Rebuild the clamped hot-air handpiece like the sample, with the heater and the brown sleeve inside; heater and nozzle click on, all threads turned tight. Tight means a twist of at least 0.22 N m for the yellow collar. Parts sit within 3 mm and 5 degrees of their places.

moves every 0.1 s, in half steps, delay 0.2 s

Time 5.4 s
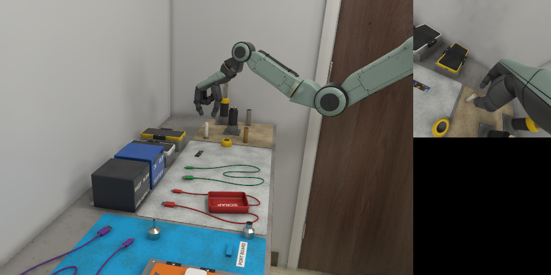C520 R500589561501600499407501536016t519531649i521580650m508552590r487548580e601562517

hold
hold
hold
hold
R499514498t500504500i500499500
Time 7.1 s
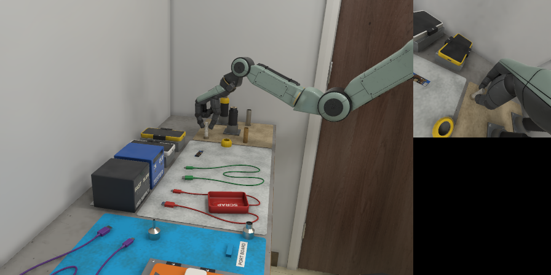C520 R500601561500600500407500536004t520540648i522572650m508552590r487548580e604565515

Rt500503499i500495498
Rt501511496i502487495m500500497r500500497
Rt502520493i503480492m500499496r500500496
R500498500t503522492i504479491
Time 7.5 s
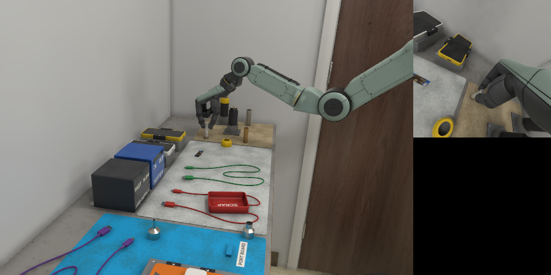C520 R500601561500600500407500536002t519540649i521569650m508552590r487548580e604565515

R500486500t503522492m500500496r500500496
R503472503m500500496
R517456514i503479492m500500496r500500497
R532442524m500500496r500501497
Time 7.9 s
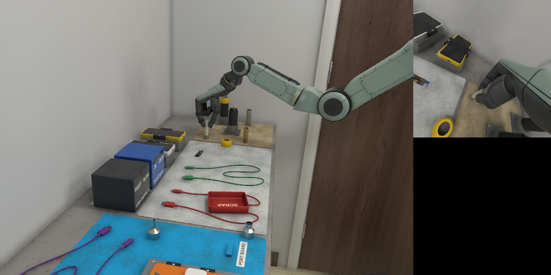C520 R500599561500600500407500536000t518542648i522568650m508552585r487548575e604565515

R547432536
R555430544t505521493m500500496r500501497
R560430546
R563430548m500501497r500501497
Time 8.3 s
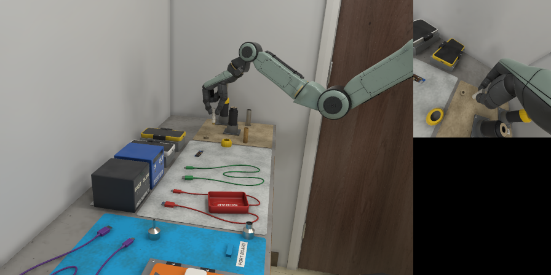C520 R508586567499600500407499536000t518542648i522568650m508552580r487549571e605565519

R563438548
R561450548
R547480538t506521492m500501499r500502499
R532508524
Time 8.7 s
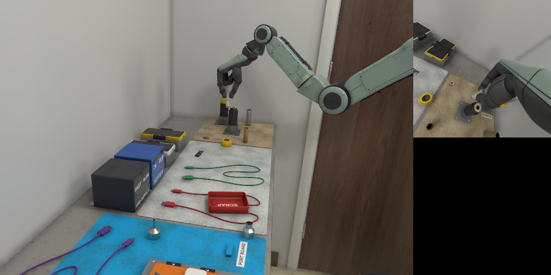C520 R521572577499600500407499536000t518542648i522568650m508553577r487550568e608563526

R516514510
R503504503
hold
hold
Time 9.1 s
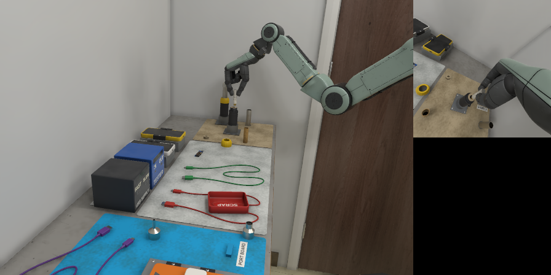C520 R527573582500600500407500536000t519542648i522569650m508554576r487552567e612564530

hold
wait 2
R499502498501500504500
R499504498500500506500
R502506499500500506500
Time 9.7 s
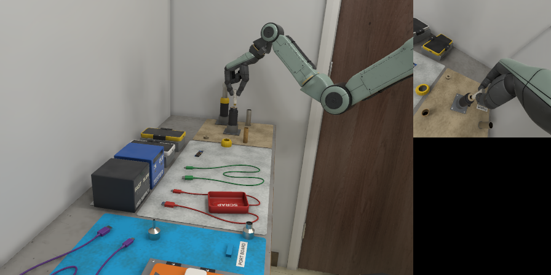C520 R527573582500600500407500536000t519542648i522569650m508554576r487552567e612564530

R500506500
R500508500501500502500
R500508500
R500510500
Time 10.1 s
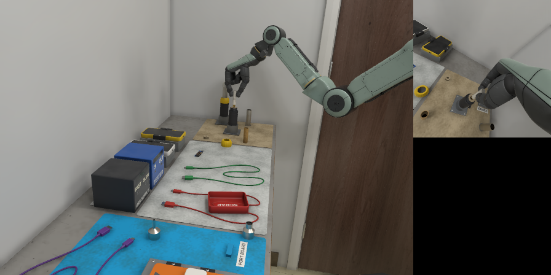C520 R527574582496600500407496536000t519542648i522569650m508554576r487552567e614566529

R500510500
hold
hold
hold
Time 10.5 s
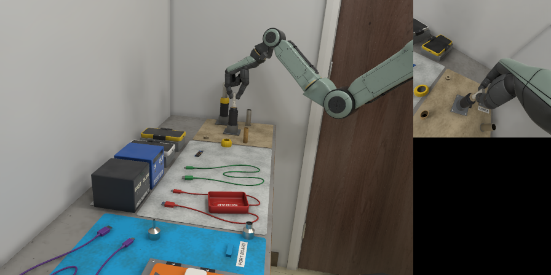C520 R527576582496600500407496536000t519542648i522569650m508554576r487552567e614567528

R500506500t507532486i507467483r500499501
R502512499t509544477i510456473
R501514498t509545476i510455472
R501516498500500500500t509546475r500500499
R501522498t509545476i510455472
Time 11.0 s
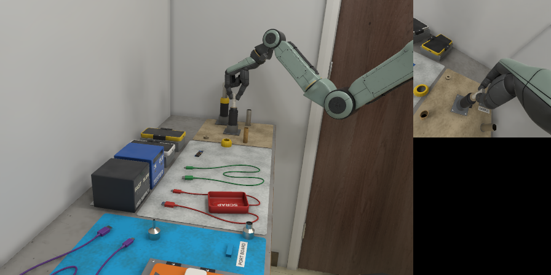C520 R527577582495600501407495536000t519543647i522568650m508554576r487551568e615567528

R502526499
R502526499
R502528499t508544476i510454471
hold
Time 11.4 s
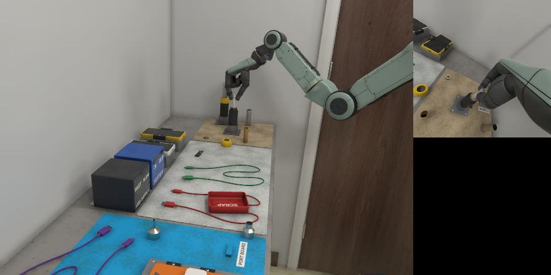C520 R527577581494600501407494536000t518544647i522569650m508554576r487551567e615568527

hold
R500520500
R498512501
R496506501
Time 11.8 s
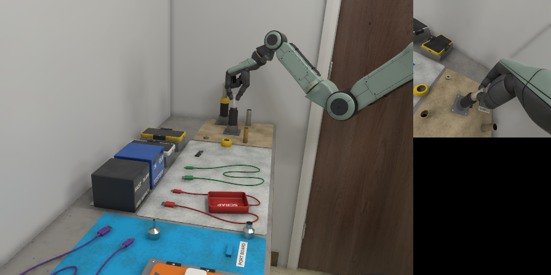C520 R528577581494600501407494536000t518545647i522570650m508554576r487551567e615568527

R498502501t506534484i507463481
R498500501t502512496i502487496
Rt500500499i500501500
R498498501t500500499
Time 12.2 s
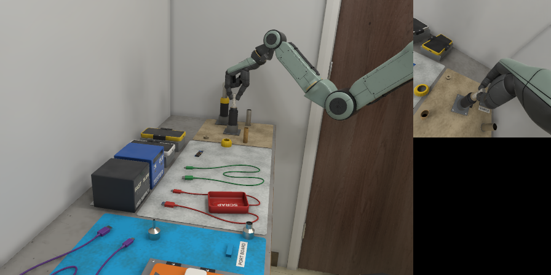C520 R527577581495600501407495536000t518544647i522570650m508554576r487551567e615568528

Ri500501500
R498492501t500501500i499501500
R500484500t500499500i499503500
R500470500t501494501i499507500m500499503r500499503
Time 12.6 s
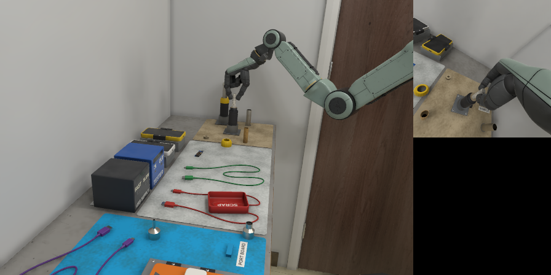C520 R527576581495600501407496536003t517541647i522572650m508554576r487551567e615567528

R500462500t502491501i499507500m500498505r500497507
R500460500m500499509r500497508
R500464500t501496501r500498508
R500476500i500501500m500501505r500500506
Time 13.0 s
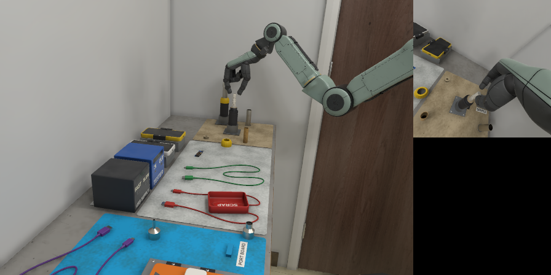C520 R527570581495600501407495536011t519535648i521578650m508553580r487549572e613565529

R500486500m500500503
R500494500m500500503
hold
Rm500500502
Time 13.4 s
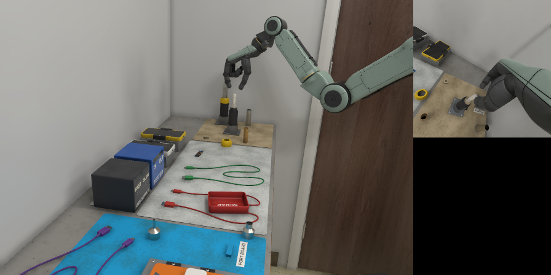C520 R527565581495600501407495536015t519532649i520580650m508553587r487548579e611562531

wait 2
Rt500495501i500507501m499500506
Rt500482503i501521503m498504525
Rt500466501i505534501m497528549
Rt501462498i509536498m498564553
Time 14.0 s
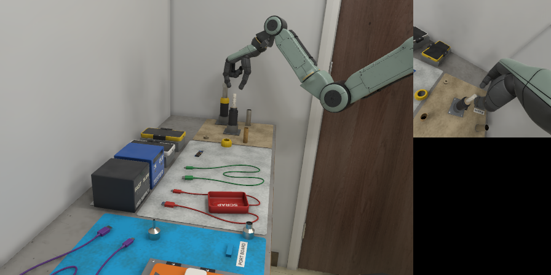C520 R527565582495600501407495536024t519527650i521588652m507552597r487549579e611562531

Rt501471496i508525496m501562535
Ri506512497m502546511
Rm503520500
hold
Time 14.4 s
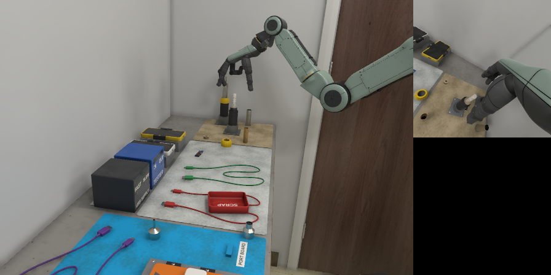C520 R527565582495600501407495536112t520489648i530623650m507617650r487549579e611562531

R501500498t500501501i501500500m500497500
R507502481499494498500t500505501i500497499m500491500
R514506462499490496500t500508501i500494499m500488500
R522516441501488496500t500511501i500492499m500489500
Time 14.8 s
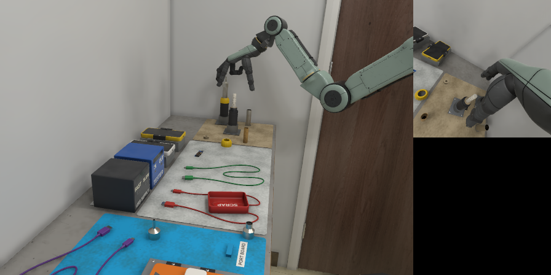C520 R527565581496600501407496536115t520488648i531620651m508622650r487549579e611562531

R529532424501486496500t500510500i500491499m500489500
R530552422499486496500t500507499i500490500m500489500
R527568431499488496500t499505498i500489500m500489500
R524576440499492496500t499507500i500489500m500489500
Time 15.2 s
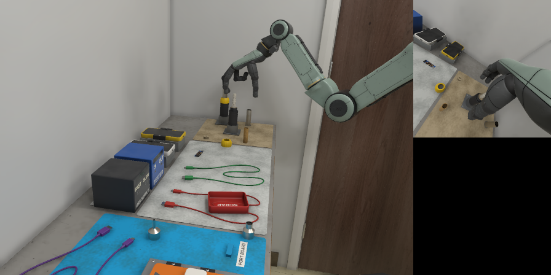C520 R533570567498600501404498527089t520500650i531610650m508608650r487549579e614569525

R520576450t500510500i500489500m500489500
R514564464t500511500i500489500m500489500
R508548479t500511500i500489500m500489500
R503524491t500511500i500489500m500490500
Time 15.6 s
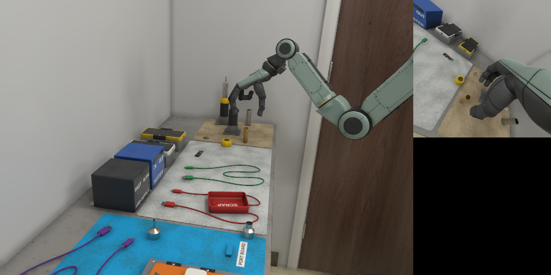C520 R538588554500600500402500522063t520511649i531594650m508592650r487549579e625582512

R499508498t500511500i500495500m500495500
Rt500510500i500495500m500496500
Rt500506500i500499500m500499500
Rt501509498i499493499m500493498r500500499
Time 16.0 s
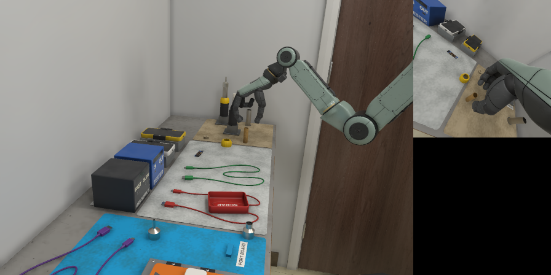C520 R538591553500600500402500522043t519522649i531585650m508583650r487549579e627583511

Rt500499500i500499500m500499500r500500501
Rt500502500i500499500m500501500
Rt500505500i500498500m500499500r500500501
Rt502522495i499490498m500491497r500500497
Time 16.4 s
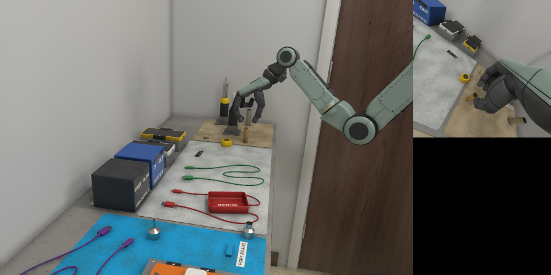C520 R538591553500600500402500522033t520528648i530581649m508579649r487549579e627583511

Rt500501500i500501500m500501500r500500499
R500502500t499496501i501502501m500501501r500500501
R500514500t499493503i501502501m500503502r500500502
R500528500t500500501i500499500r500500501
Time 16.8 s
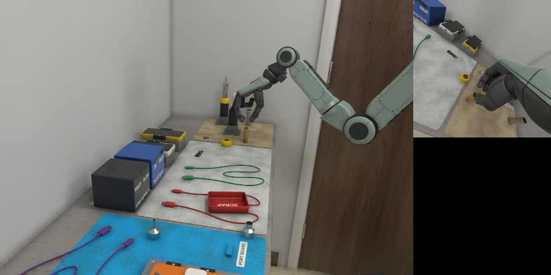C520 R538591553500600500402500522020t520538647i530578649m508577648r487549578e627583511

R500540500t500500501i500499500
R500544500t500502500
R500534500t500501500i500499500
R500524500t500503500i500499500m500499500
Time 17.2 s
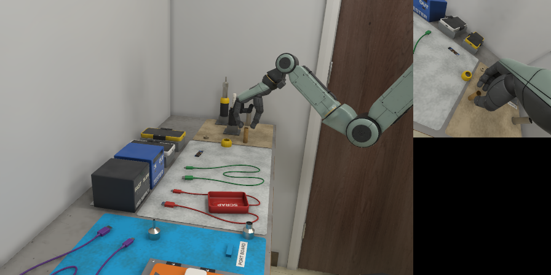C520 R538598553500600500402500522026t520534649i531579650m508578650r487549580e629584509

R500512500t500505500i500496500m500495500
R500504500t500505500i500496500
Rt500505500i500495500m500495500
Rt500505500i500495500m500495500
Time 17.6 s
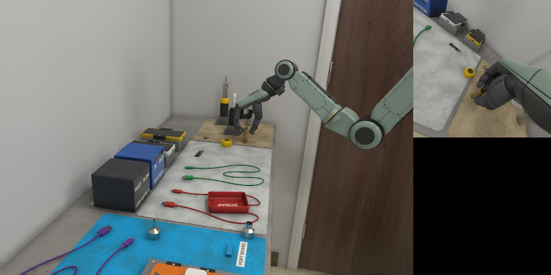C520 R538603553500600500402500522018t520538649i531576650m508574650r487549580e631586508

Rt500505500i500495500m500495500
Rt500502500i500495500m500495500
Rt500503499i500499500m500499500
Rt500508497i499498499m500498498r500500498
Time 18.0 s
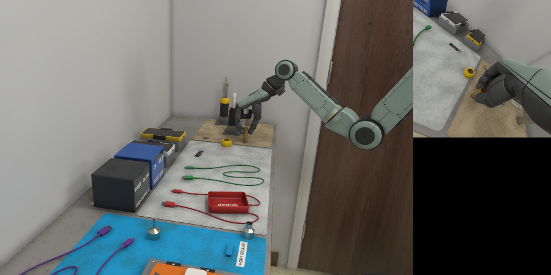C520 R538602553500600500402500522011t520541649i531571650m508570650r487549580e631586508

Rt501513496i499497498m500497498r500500496
Ri499495498m500495497
R500498500i499494498r500500496
R500486500m499494498r500500497
